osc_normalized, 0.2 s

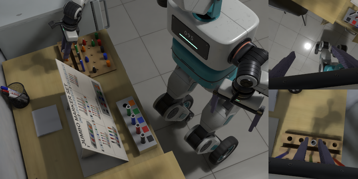R 481 -474 86, 33 -10 -94, -30 -96 0, 34. L 249 330 306, 0 0 -100, 33 -94 0, 128. Base. Camera 820 625 1398, -30 -46 -84, -79 61 -6

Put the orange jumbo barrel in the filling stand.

[-0.002, 0.001, -0.002, 0.000, 0.000, 0.000, 1.00, 0.000, 0.000, 0.000, 0.000, 0.000, 0.000, -1.00, 0.000, 0.000, 0.000]
